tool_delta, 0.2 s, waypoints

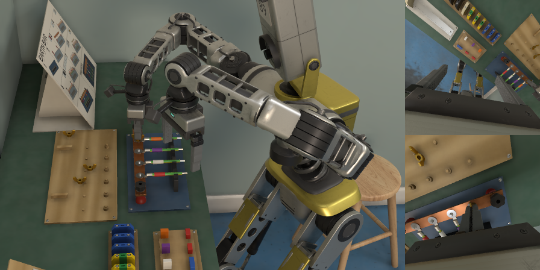R -147 1085 1507, 0 100 0, 2 0 100, 3. L -13 840 1108, 0 100 0, -54 0 84, 110. Base. Camera 1152, 2 58 81, 100 -4 0

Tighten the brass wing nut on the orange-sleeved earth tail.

R501501500500500506497 L500500500 B500500500
